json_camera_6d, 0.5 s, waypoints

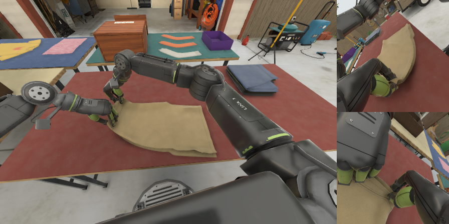R -245 -53 561, 7 64 77, -99 -2 11, 0, tips 17 39 124, 22 54 126, 5 52 125, -13 48 122, -28 49 109. L -241 47 476, 10 61 78, -96 28 -9, 2, tips 13 -35 124, 21 -52 126, 4 -52 126, -13 -48 122, -28 -49 109. Base. Head -14 50. Camera 1242, 0 -64 -77
{"right": {"position": [-0.245, -0.053, 0.561], "rotation": [-0.079, 0.770, -0.633, -0.994, -0.015, 0.106], "gripper": 0.000, "thumb": [0.017, 0.039, 0.124], "index": [0.022, 0.054, 0.126], "middle": [0.005, 0.052, 0.125], "ring": [-0.013, 0.048, 0.122], "little": [-0.028, 0.049, 0.109]}, "left": {"position": [-0.241, 0.047, 0.476], "rotation": [0.269, 0.742, -0.614, -0.957, 0.275, -0.086], "gripper": 0.002, "thumb": [0.013, -0.035, 0.124], "index": [0.021, -0.052, 0.126], "middle": [0.004, -0.052, 0.126], "ring": [-0.013, -0.048, 0.122], "little": [-0.028, -0.049, 0.109]}, "base": [0.000, 0.000, 0.000], "head": [-0.244, 0.873]}

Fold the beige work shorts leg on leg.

{"right": {"position": [-0.213, -0.095, 0.512], "rotation": [-0.080, 0.768, -0.635, -0.996, -0.041, 0.076], "gripper": 0.000, "thumb": [0.022, 0.081, 0.099], "index": [0.019, 0.026, 0.112], "middle": [0.005, 0.039, 0.119], "ring": [-0.013, 0.047, 0.122], "little": [-0.028, 0.050, 0.109]}, "left": {"position": [-0.210, 0.004, 0.426], "rotation": [0.269, 0.741, -0.615, -0.960, 0.261, -0.105], "gripper": 0.000, "thumb": [0.021, -0.080, 0.098], "index": [0.018, -0.024, 0.111], "middle": [0.005, -0.037, 0.118], "ring": [-0.012, -0.047, 0.122], "little": [-0.028, -0.049, 0.109]}, "base": [0.000, 0.000, 0.000], "head": [-0.244, 0.873]}
